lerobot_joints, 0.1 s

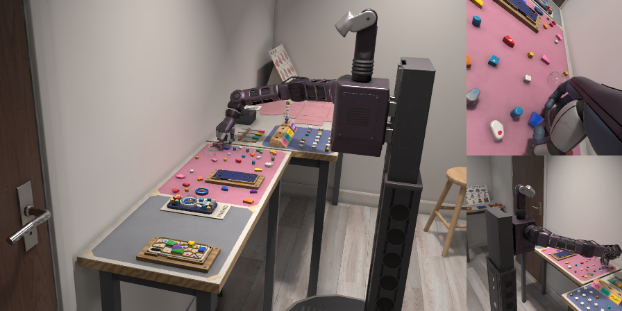R joints 77 48 -92 52 128 -65 -80, 564 -291 838, -1 0 -100, 33 94 0, 17, tips 14 19 90, 14 59 91, 6 36 62, -8 34 55, -18 33 50. Torso joints 622. Base. Camera 18 1578 1500, 25 -91 -34, -96 -28 3
{"j1.pos": 77.0, "j2.pos": 48.4, "j3.pos": -91.8, "j4.pos": 52.1, "j5.pos": 128.0, "j6.pos": -65.0, "j7.pos": -79.9, "grip.pos": 21, "thumb_x.pos": 14.0, "thumb_y.pos": 18.5, "thumb_z.pos": 90.2, "index_x.pos": 14.3, "index_y.pos": 59.3, "index_z.pos": 91.1, "middle_x.pos": 5.7, "middle_y.pos": 36.5, "middle_z.pos": 62.1, "ring_x.pos": -8.3, "ring_y.pos": 34.2, "ring_z.pos": 55.3, "little_x.pos": -17.8, "little_y.pos": 33.1, "little_z.pos": 49.6, "t1.pos": 622.2, "forward.pos": 0.0, "left.pos": 0.0, "turn_left.pos": 0.0}

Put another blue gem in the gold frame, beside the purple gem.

{"j1.pos": 74.9, "j2.pos": 47.4, "j3.pos": -91.1, "j4.pos": 50.6, "j5.pos": 128.1, "j6.pos": -63.9, "j7.pos": -81.7, "grip.pos": 19, "thumb_x.pos": 14.1, "thumb_y.pos": 19.2, "thumb_z.pos": 90.2, "index_x.pos": 14.3, "index_y.pos": 58.2, "index_z.pos": 90.6, "middle_x.pos": 5.7, "middle_y.pos": 36.5, "middle_z.pos": 62.2, "ring_x.pos": -8.3, "ring_y.pos": 34.4, "ring_z.pos": 54.7, "little_x.pos": -17.9, "little_y.pos": 33.0, "little_z.pos": 49.1, "t1.pos": 622.2, "forward.pos": -0.1, "left.pos": -0.1, "turn_left.pos": 0.0}
